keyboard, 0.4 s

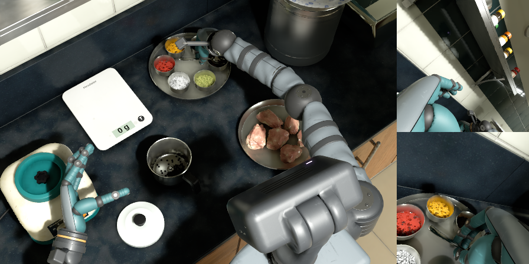R 19 1250 945, -13 99 -2, -11 0 99, 4, tips 15 37 124, 24 56 126, 7 56 125, -10 40 64, -21 39 58. L -180 1022 486, 75 -14 64, 65 23 -72, 96, tips 15 12 123, 21 -106 124, 4 -106 125, -13 -107 122, -28 -104 102. Camera 2132, 1 87 49, 100 -1 0

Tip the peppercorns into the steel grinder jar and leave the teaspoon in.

R> x4 thumb 0 1 0 index 0 -1 0 ring 0 -1 -4 little 0 1 -3
